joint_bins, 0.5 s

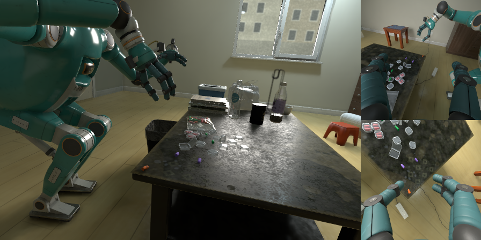R joints 42 95 11 137 -109 77 -72, 518 -302 235, 52 5 -85, 59 -75 32, 59, tips 0 -44 146, 12 32 147, -12 32 147. L joints 59 51 16 114 -64 80 -129, 502 149 326, 4 -97 -24, -100 -5 4, 126, tips 0 75 145, 12 -74 147, -12 -74 147. Torso joints 135. Camera 577 -879 337, 0 96 -29, 100 2 7

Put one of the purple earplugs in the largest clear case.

204 91 22 101 85 137 67 53 128 142 128 128 122 128 128 122 128 129 128 129 128 128 128 129 255 128 128 128 128 128 128 128 128 128 127
